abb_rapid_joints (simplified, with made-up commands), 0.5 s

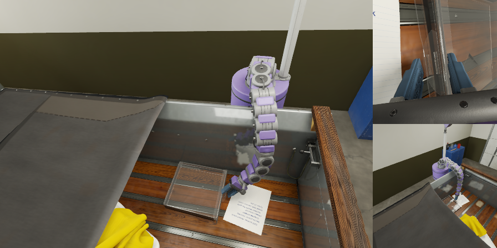R joints 12 34 -8 18 84 -16 97, 564 -191 68, 24 -67 -70, -8 -74 67, 40. Torso joints 280. Base. Camera 1202 -204 1309, -69 -18 -71, -14 98 -11
MoveAbsJ [11.6,33.6,-8.4,17.8,83.8,-15.6,96.6], v10, fine, tool0;
g_MoveTo 40.0;
Set_torso [280.5];
Set_base [0.0,0.0,0.0];

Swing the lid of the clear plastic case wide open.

MoveAbsJ [11.0,34.3,-6.7,16.8,85.3,-15.5,93.8], v40, fine, tool0;
